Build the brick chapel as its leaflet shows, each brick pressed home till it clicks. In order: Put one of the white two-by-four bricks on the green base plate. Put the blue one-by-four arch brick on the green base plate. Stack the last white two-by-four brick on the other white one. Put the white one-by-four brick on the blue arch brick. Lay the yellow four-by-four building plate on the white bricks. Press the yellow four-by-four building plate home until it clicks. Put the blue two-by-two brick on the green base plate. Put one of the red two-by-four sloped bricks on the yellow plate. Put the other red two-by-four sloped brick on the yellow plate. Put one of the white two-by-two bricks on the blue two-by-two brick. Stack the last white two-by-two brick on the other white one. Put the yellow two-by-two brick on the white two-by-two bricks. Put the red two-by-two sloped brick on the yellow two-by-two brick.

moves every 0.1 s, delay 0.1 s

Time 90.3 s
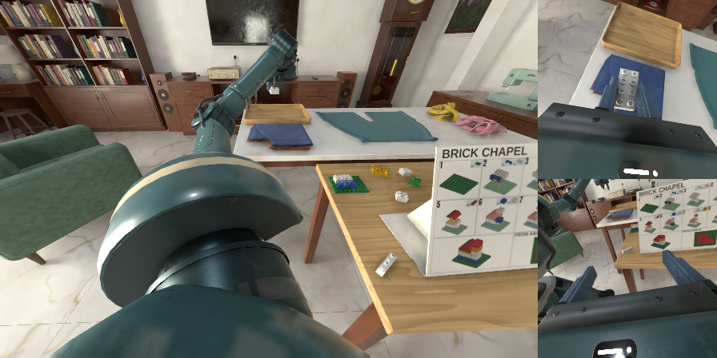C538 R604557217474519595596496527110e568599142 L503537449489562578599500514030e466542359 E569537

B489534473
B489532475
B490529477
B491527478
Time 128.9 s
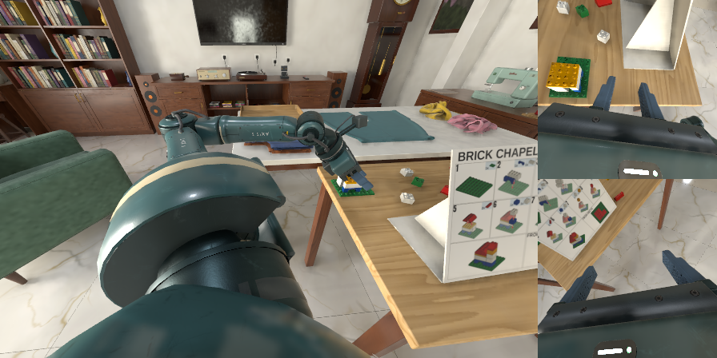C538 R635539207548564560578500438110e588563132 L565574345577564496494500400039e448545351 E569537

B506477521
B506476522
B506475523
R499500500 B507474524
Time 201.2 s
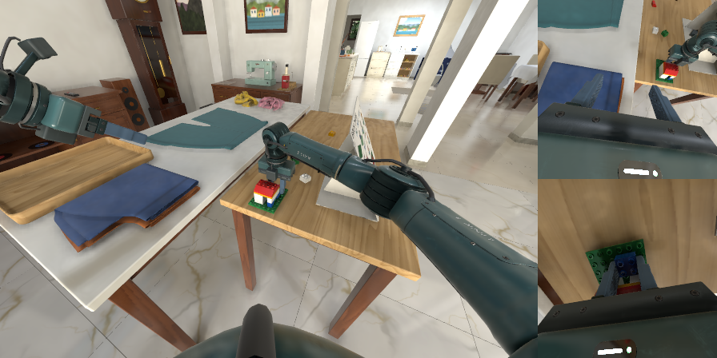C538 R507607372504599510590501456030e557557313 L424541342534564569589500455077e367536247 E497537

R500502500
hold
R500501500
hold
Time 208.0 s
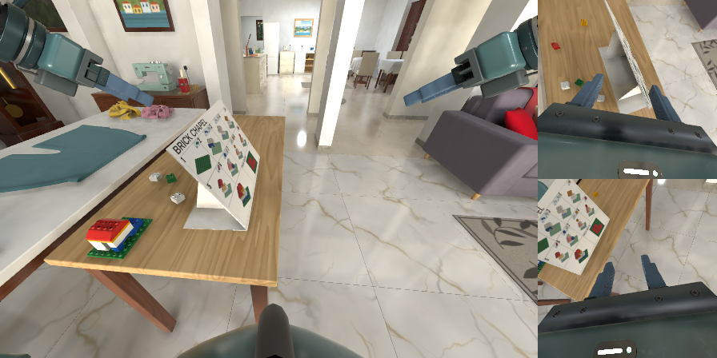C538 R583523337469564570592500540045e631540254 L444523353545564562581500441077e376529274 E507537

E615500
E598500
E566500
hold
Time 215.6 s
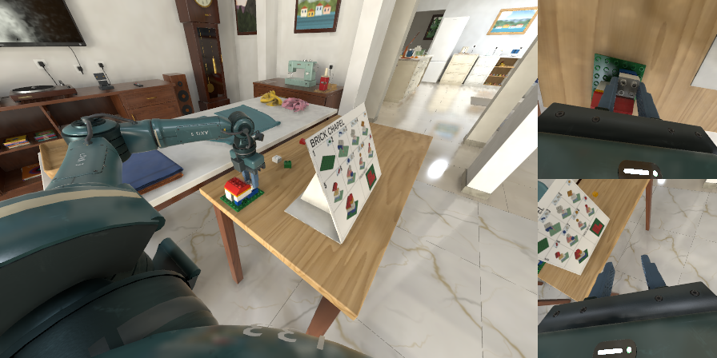C538 R628523278510564576599500486045e625540182 L485600373508599508575499434030e415542332 E538537

L499503500
L500503500
L500503500
L500503500
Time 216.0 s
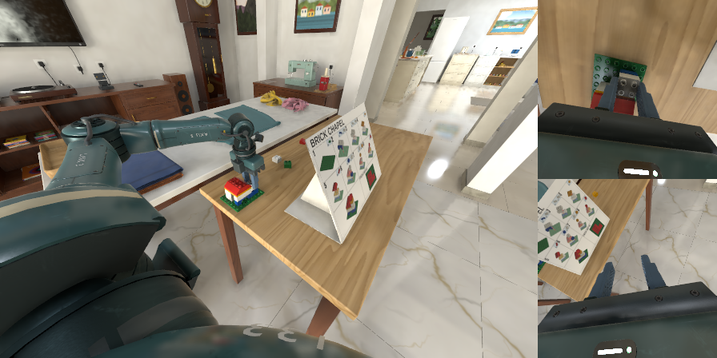C538 R628523278510564576599500486045e625540182 L484601373508599509575500434030e415542332 E538537

L500505500
L500508500
L500511500
L500513500
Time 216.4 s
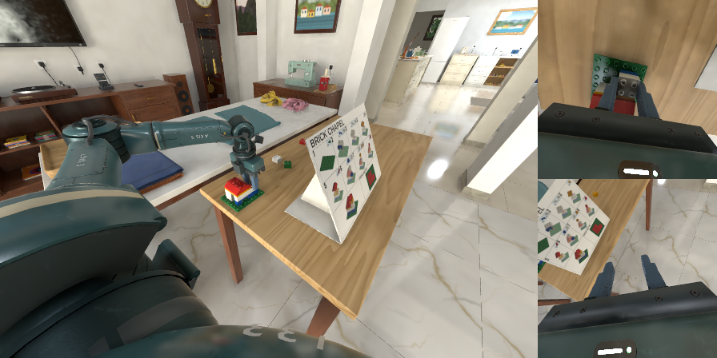C538 R628523278510564576599500486045e625540182 L484602374508599509575500434030e415543332 E538537

L500514500499500501500
L500515499
L500515499
hold
L500511499
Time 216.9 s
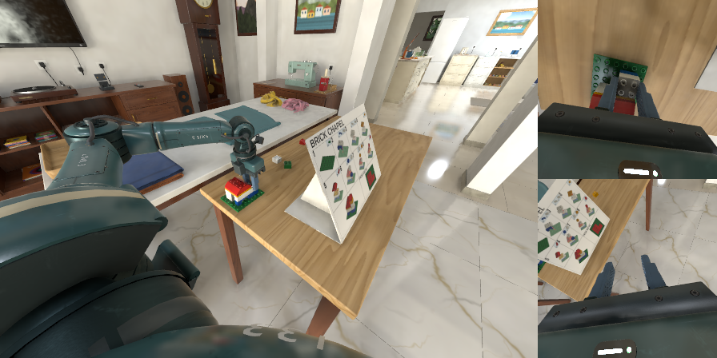C537 R628523278510564576599500486045e625540182 L484602374508599509575500434030e415543333 E538537

L500506499
L500501499e500497499
L500497500e500495499
L500496500
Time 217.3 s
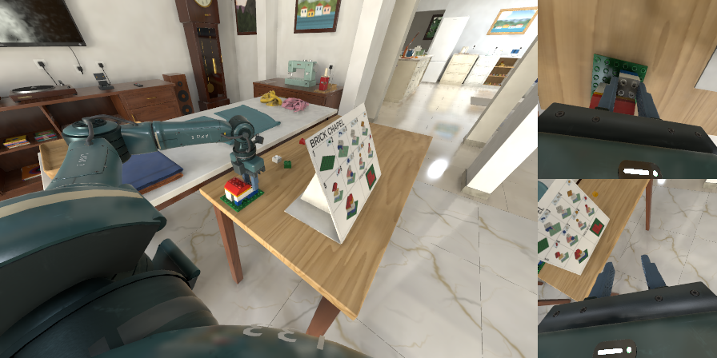C538 R628523278510564576599500486045e625540182 L484602373508599508575500434030e415542332 E538537

L500497500500500500500
hold
L500499500
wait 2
L500502500
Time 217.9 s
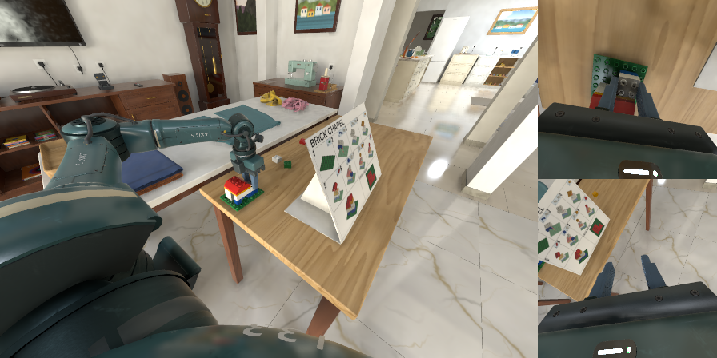C538 R628523278510564576599500486045e625540182 L484601373508599508575500434030e415541332 E538537

L500504500500500500515
hold
hold
hold
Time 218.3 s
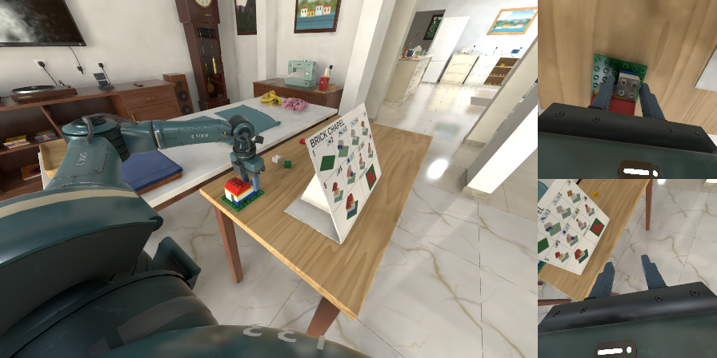C538 R628523278510564576599500486045e625540182 L484602373508599508575500434045e415542332 E538537

hold
hold
L500490500
L501480501501500499508
L505476509504501496500
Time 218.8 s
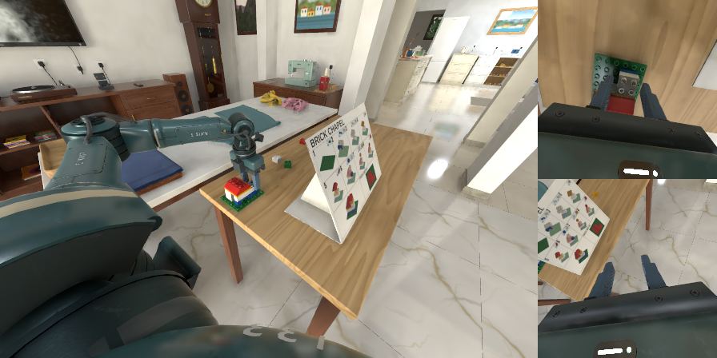C538 R628523278510564576599500486045e625540182 L484598373508599509575500434049e415541332 E538537

L511477519507502494500
L519486532510503491500
L526495544512504489500
L529499550513503488500
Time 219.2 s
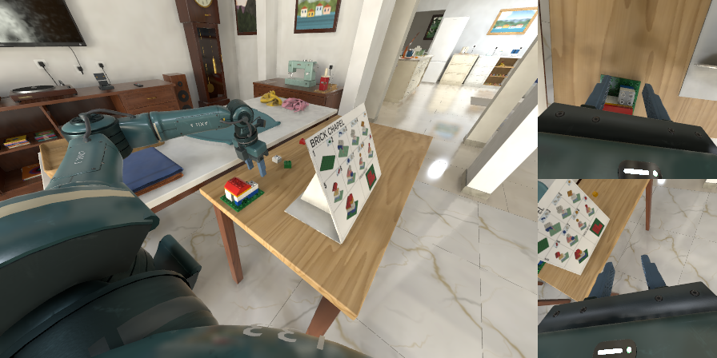C538 R628523278510564576599500486045e625540182 L492591387521595522572500431053e418540334 E538537

L530498551513501488500
L529497550514499488500e521502511
L527496550514497487500e519502509
L520497549514497487500e516505507
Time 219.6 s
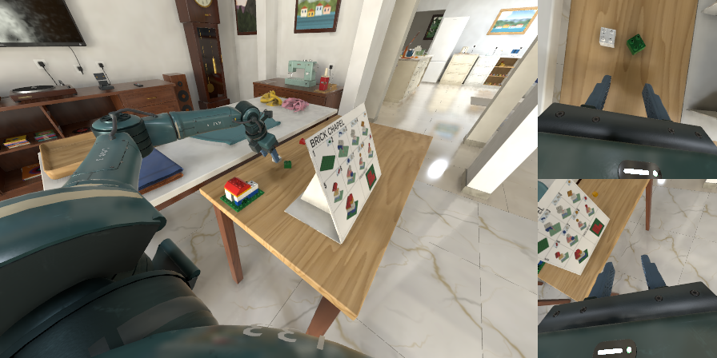C538 R628523278510564576599500486045e625540182 L504589409537584540573500431053e427542338 E538537

L511499547514497487500e511507506
L502505541513498488500
L497512533511498489500
L496518520508499492500
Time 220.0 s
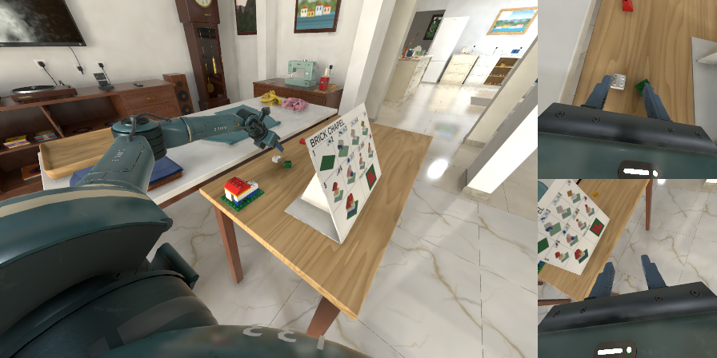C538 R628523278510564576599500486045e625540182 L507591427549567556575500434053e431546340 E538537

L498520509505499495500
L499513503503499498500
hold
hold
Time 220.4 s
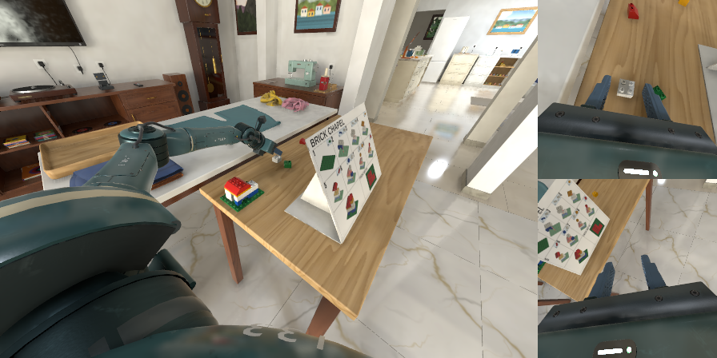C538 R628523278510564576599500486045e625540182 L506596429551562559575500434053e431549340 E538537

hold
hold
L503505503
L506510505
L508515506
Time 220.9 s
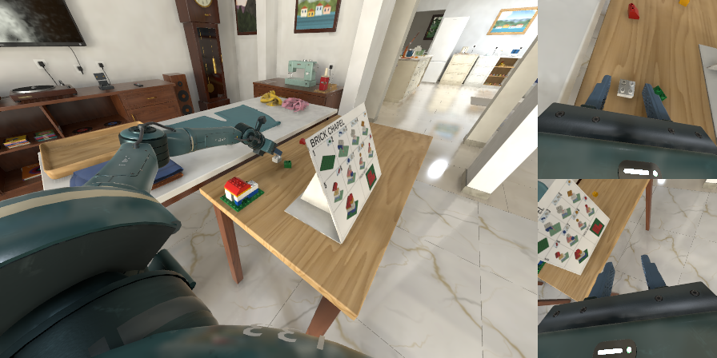C538 R628523278510564576599500486045e625540182 L507598430551562559576500434053e433550341 E538537

L508517506
L505517503
L502514501
L500508501
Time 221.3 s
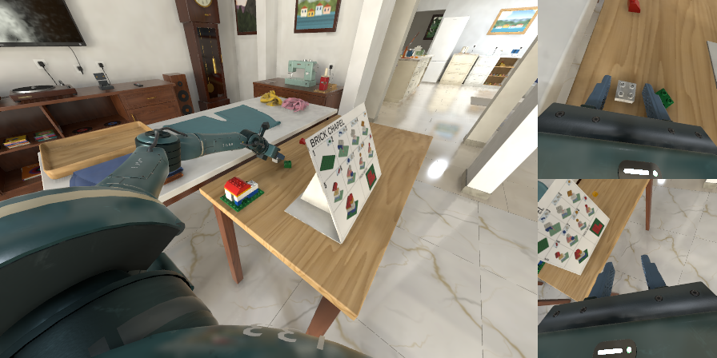C538 R628523278510564576599500486045e625540182 L509605432551562559575500434053e437553342 E538537

hold
hold
L500500499500500500465
hold
